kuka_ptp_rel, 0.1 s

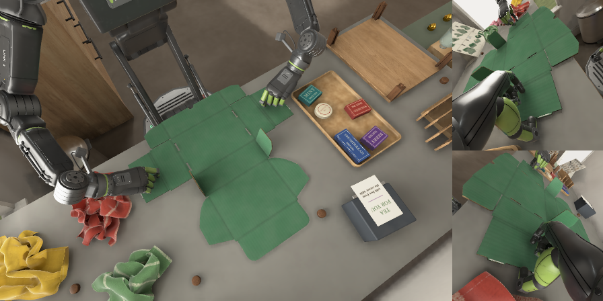R joints 26 45 -29 80 91 -73 -74, 455 -261 0, 1 11 -99, 18 98 11, 31, tips 15 14 108, 16 78 108, 6 44 74, -10 40 66, -22 39 60. L joints 30 54 -45 87 100 -61 -72, 432 247 0, 2 -11 -99, -18 98 -11, 32, tips 16 -14 108, 16 -78 107, 6 -43 74, -10 -40 66, -21 -39 60. Torso joints 409. Base. Camera 795 -122 741, -36 16 -92, 53 84 -6

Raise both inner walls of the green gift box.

R: PTP_REL {A1 0.09, A2 0.35, A3 0.17, A4 0.70, A5 0.12, A6 -0.25, A7 0.60}
R: GRIP(30.0)
L: PTP_REL {A1 0.16, A2 0.30, A3 0.13, A4 0.56, A5 0.02, A6 -0.17, A7 0.50}
L: GRIP(29.6)
L: SET_thumb({thumb_x 1.1, thumb_y -1.1, thumb_z -0.1})
